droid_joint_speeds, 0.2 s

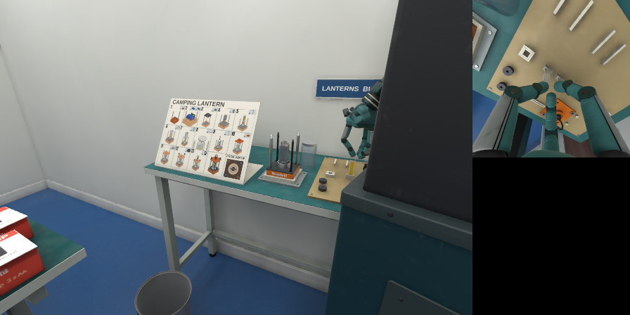R joints -31 18 79 40 -92 98, 395 267 100, 0 0 -100, 43 -90 0, 11, tips 0 -14 152, 12 7 153, -12 7 153. Torso joints 824. Base. Camera -408 41 370, 66 66 -35, 70 -72 -2

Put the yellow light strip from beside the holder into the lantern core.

[-0.14, 0.07, -0.07, -0.01, -0.02, -0.06, 0.92, 0.000, 0.000, 0.000, 0.000, 0.000, 0.000, 0.000, 0.000, 0.000, 0.000, 0.000, 0.000, 0.00]
